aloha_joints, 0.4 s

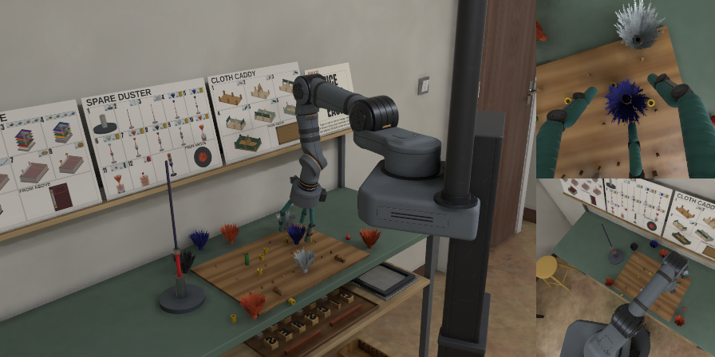R joints 38 -4 76 115 7 -36 156, 497 -302 66, 29 -17 -94, 0 -98 18, 98. Torso joints 987. Base. Camera -136 1270 888, 40 -85 -35, -91 -41 -4
[0.667, -0.073, 1.326, 2.011, 0.123, -0.620, 2.715, 0.77, 0.987, 0.000, 0.000, 0.000]

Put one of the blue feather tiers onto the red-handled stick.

[0.667, -0.073, 1.326, 2.011, 0.123, -0.620, 2.715, 0.45, 0.987, 0.000, 0.000, 0.000]
